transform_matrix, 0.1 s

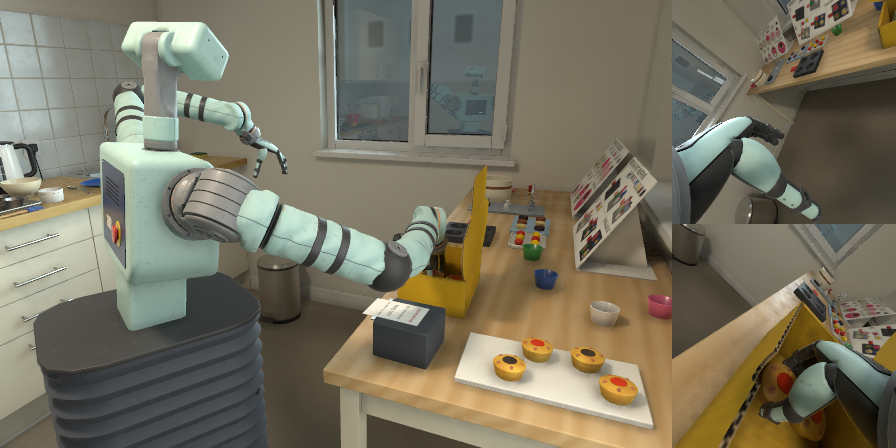R 649 -151 24, 0 0 -100, 90 43 0, 37, tips 13 12 105, 18 62 106, 4 61 105. L 440 350 253, 0 0 -100, -100 0 0, 81, tips 13 10 103, 18 -89 104, 3 -90 105. Base. Camera -186 -941 515, 53 79 -29, 83 -56 -2
right matrix: -0.433 0.901 -0.002 0.649 0.901 0.433 0.001 -0.151 0.002 -0.001 -1.000 0.024; gripper: 0.037; thumb: 0.013 0.012 0.105; index: 0.018 0.062 0.106; middle: 0.004 0.061 0.105
left matrix: 0.000 -1.000 -0.001 0.440 -1.000 0.000 -0.001 0.350 0.001 0.001 -1.000 0.253; gripper: 0.081; thumb: 0.013 0.010 0.103; index: 0.018 -0.089 0.104; middle: 0.003 -0.090 0.105
base: 0.000 0.000 0.000

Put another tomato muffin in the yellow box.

right matrix: -0.433 0.901 0.001 0.650 0.901 0.433 0.001 -0.152 0.001 0.002 -1.000 0.017; gripper: 0.022; thumb: 0.013 0.015 0.105; index: 0.018 0.060 0.105; middle: 0.004 0.060 0.105
left matrix: 0.000 -1.000 -0.001 0.439 -1.000 0.000 0.000 0.350 0.000 0.001 -1.000 0.253
